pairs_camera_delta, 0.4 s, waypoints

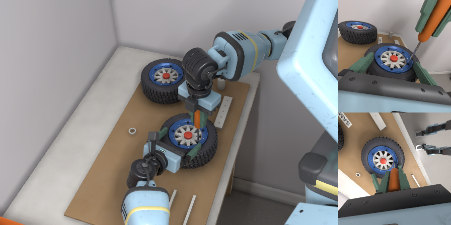R 85 23 1185, 3 68 73, 77 44 -45, 22. L 35 82 1254, 53 -43 73, 84 38 -39, 110. Base. Camera 1078, -4 -68 -74

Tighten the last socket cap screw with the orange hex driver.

R: position x=-1 y=+0 z=+1 rotation rx=-1.9 ry=-36.7 rz=-39.4 grip=-9 | L: position x=+0 y=+3 z=+4 rotation rx=-0.8 ry=+0.0 rz=+0.1 grip=+1 | base forward=+0 left=+0 turn_left=+0.0
